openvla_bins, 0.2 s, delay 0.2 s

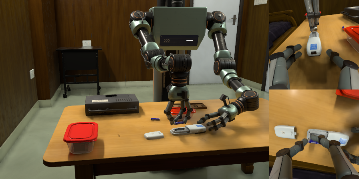R 175 125 983, 0 97 24, 89 -11 43, 23, tips 0 -26 145, 12 0 143, -12 28 147. L 301 146 1023, -89 41 -18, -23 -7 97, 68, tips 0 43 146, 12 -42 147, -12 -43 147. Base. Camera 420, 0 -97 -24

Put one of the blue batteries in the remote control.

128 128 128 128 128 128 17 128 128 128 128 128 128 128 128 128 124 130 127 128 128 128 138 128 128 128 128 128 128 128 128 128 128 128 128
